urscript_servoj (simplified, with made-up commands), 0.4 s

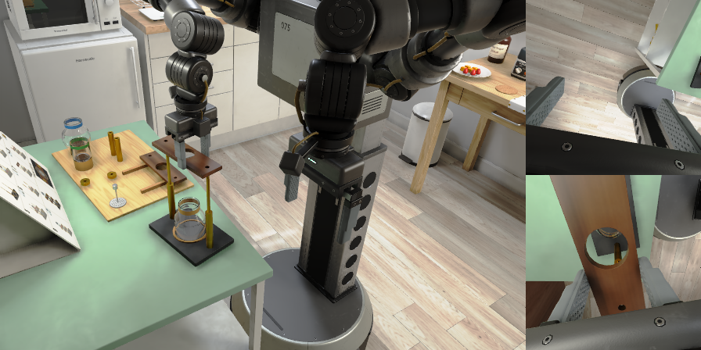R joints 113 -4 -107 97 -69 20 -88, 462 24 262, 0 0 -100, -99 -15 0, 57. L joints -31 136 32 105 -70 34 137, 472 430 380, 0 0 -100, 0 -100 0, 110. Torso joints 768. Base. Camera 881 794 820, -52 -64 -57, -79 61 5
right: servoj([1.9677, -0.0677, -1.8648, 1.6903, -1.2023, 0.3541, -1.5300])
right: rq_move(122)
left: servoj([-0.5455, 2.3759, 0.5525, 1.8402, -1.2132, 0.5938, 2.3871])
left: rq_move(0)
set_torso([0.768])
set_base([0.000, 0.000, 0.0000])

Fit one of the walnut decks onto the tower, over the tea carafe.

right: servoj([1.9414, -0.0725, -1.8802, 1.6891, -1.1917, 0.3261, -1.5295])
right: rq_move(145)
set_base([0.000, 0.000, -0.0002])
